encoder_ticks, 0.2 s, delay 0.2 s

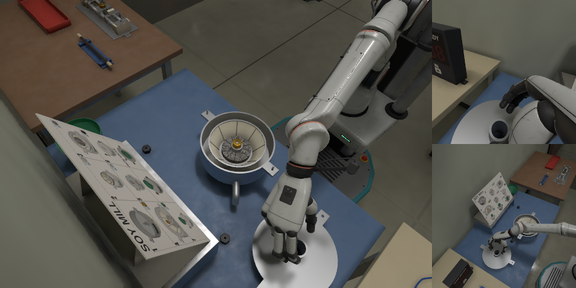R joints -12 22 96 36 35 -33, 701 274 127, -9 44 -89, 98 20 0, 74, tips 21 19 176, 33 114 178, 9 114 178, -14 57 94, -30 56 84. Torso joints 344. Base. Camera 1032 284 888, -37 -42 -83, -78 62 4
1911,2296,3139,2463,2445,1671,74,21,19,176,33,114,178,9,114,178,-14,57,94,-30,56,84,344,0,0,2048

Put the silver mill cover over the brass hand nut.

1913,2304,3144,2490,2435,1646,74,21,19,176,33,114,178,9,114,178,-14,57,94,-30,56,84,343,0,0,2048
